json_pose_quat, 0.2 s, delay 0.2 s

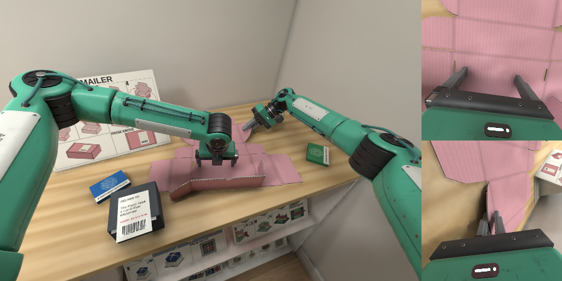R 780 -113 20, -10 71 -69, -10 69 72, 12. L 569 14 17, 31 2 -95, 7 -100 0, 110. Base. Camera 139 6 486, 76 5 -64, 7 -100 0
{"right": {"position": [0.780, -0.113, 0.020], "rotation": [0.025, 0.067, -0.918, -0.390], "gripper": 0.012}, "left": {"position": [0.569, 0.014, 0.017], "rotation": [0.005, -0.987, -0.032, -0.156], "gripper": 0.110}, "base": [0.000, 0.000, 0.000]}

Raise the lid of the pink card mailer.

{"right": {"position": [0.774, -0.110, 0.041], "rotation": [-0.060, 0.115, -0.867, -0.482]}, "left": {"position": [0.567, 0.014, 0.001], "rotation": [0.005, -0.989, -0.031, -0.147]}}
